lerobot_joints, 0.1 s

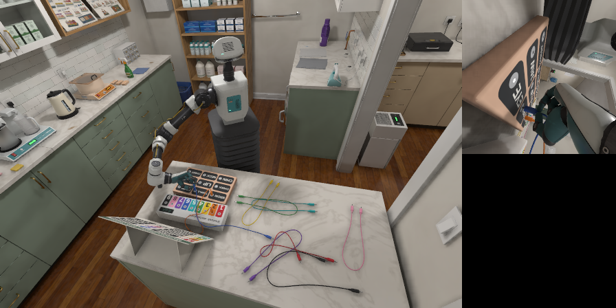R joints 9 60 87 128 -91 -157, 416 -342 948, 62 63 -46, -71 70 0, 0, tips 17 39 107, 19 54 109, 6 45 62, -10 43 56, -22 42 50. Torso joints 366. Base. Camera 1240 -248 1898, -73 12 -68, 24 97 -9
{"j1.pos": 8.7, "j2.pos": 59.7, "j3.pos": 86.8, "j4.pos": 127.7, "j5.pos": -90.7, "j6.pos": -156.7, "grip.pos": 0, "thumb_x.pos": 16.7, "thumb_y.pos": 38.8, "thumb_z.pos": 107.1, "index_x.pos": 19.0, "index_y.pos": 54.3, "index_z.pos": 109.4, "middle_x.pos": 6.4, "middle_y.pos": 45.3, "middle_z.pos": 62.3, "ring_x.pos": -10.2, "ring_y.pos": 43.3, "ring_z.pos": 55.5, "little_x.pos": -21.8, "little_y.pos": 42.3, "little_z.pos": 50.3, "t1.pos": 366.2, "forward.pos": 0.0, "left.pos": 0.0, "turn_left.pos": 0.0}

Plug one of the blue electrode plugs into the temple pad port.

{"j1.pos": 9.1, "j2.pos": 58.8, "j3.pos": 86.0, "j4.pos": 126.6, "j5.pos": -91.3, "j6.pos": -156.9, "grip.pos": 0, "thumb_x.pos": 19.7, "thumb_y.pos": 55.8, "thumb_z.pos": 96.1, "index_x.pos": 23.0, "index_y.pos": 36.3, "index_z.pos": 96.3, "middle_x.pos": 6.3, "middle_y.pos": 45.3, "middle_z.pos": 62.3, "ring_x.pos": -10.4, "ring_y.pos": 43.4, "ring_z.pos": 55.4, "little_x.pos": -21.8, "little_y.pos": 41.3, "little_z.pos": 51.3, "t1.pos": 366.1, "forward.pos": 0.0, "left.pos": 0.1, "turn_left.pos": 0.0}
